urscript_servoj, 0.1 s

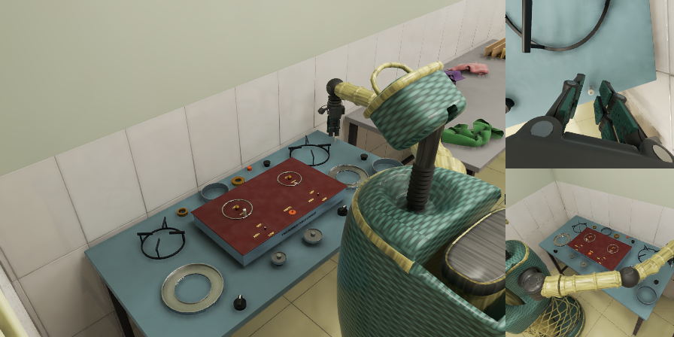R joints 89 47 84 40 -85 -85 -64, 923 -671 67, 0 0 -100, 84 -55 0, 28. Torso joints 606. Base. Camera -328 695 1080, 68 -47 -56, -60 -80 -6
servoj([1.5469, 0.8173, 1.4624, 0.6979, -1.4831, -1.4773, -1.1146])
rq_move(191)
set_torso([0.606])
set_base([0.000, 0.000, 0.0000])

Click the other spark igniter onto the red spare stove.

servoj([1.5470, 0.8167, 1.4621, 0.6971, -1.4825, -1.4775, -1.1235])
set_base([0.000, 0.000, -0.0003])
